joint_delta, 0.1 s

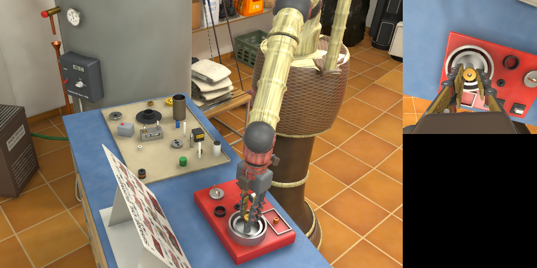R joints -62 61 19 49 0 50 28, 396 694 116, 1 1 -100, 56 -83 0, 25. Torso joints 448. Base. Camera 685 1513 997, -14 -81 -57, -99 15 2

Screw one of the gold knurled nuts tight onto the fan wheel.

R499498502503497497792492 B500500500
